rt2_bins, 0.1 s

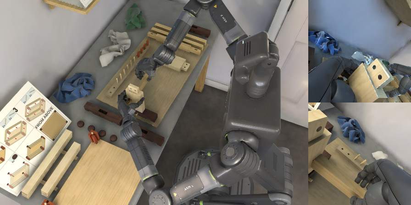R 480 -211 136, 0 1 -100, 99 -16 0, 27, tips 15 26 124, 22 68 125, 4 68 125, -12 68 121, -28 70 110. L 493 -77 159, -24 -93 -27, -97 25 -1, 74, tips 16 -2 124, 21 -91 126, 5 -92 126, -12 -92 122, -28 -89 109. Base. Camera 183 617 1223, 16 -53 -83, -97 -25 -3

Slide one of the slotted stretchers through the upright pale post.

0 128 128 129 128 128 128 182 128 128 128 128 128 128 128 128 128 128 128 128 128 128 128 128 128 128 128 128 128 97 128 128 128 128 128 128 128 128 128 128 128 128 128 128 128 128 128 128
